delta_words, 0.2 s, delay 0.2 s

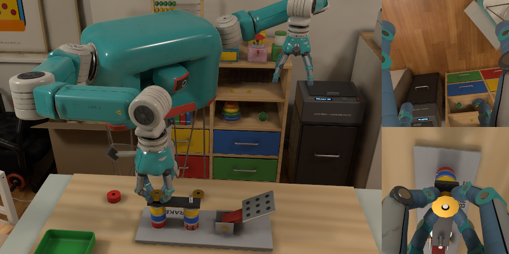R -84 577 711, 0 100 0, 71 0 70, 23, tips 0 -18 123, 18 0 123, 0 18 122, -18 0 122. L 311 502 1195, 0 100 0, -86 0 -52, 126, tips 0 73 123, 73 0 123, 0 -73 123, -73 0 123. Camera 684, -1 50 87, 100 2 0

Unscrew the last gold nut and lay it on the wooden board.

R right 1 up 1 ccw 51 close 15t500514493i478500487m500480490r520500490 L right 0
